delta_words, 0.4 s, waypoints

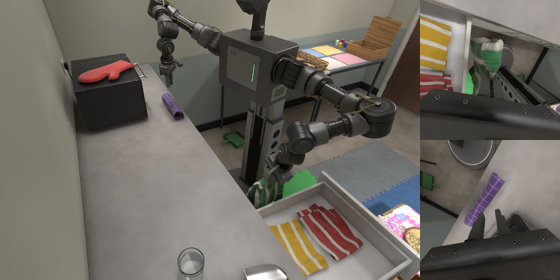R -225 628 1283, 0 100 0, -29 0 -96, 24. L 249 765 698, -14 94 31, -40 -34 85, 4. Camera 1739, 0 63 78, 100 0 0

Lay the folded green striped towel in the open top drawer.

L right 66 down 52 near 138 close 2
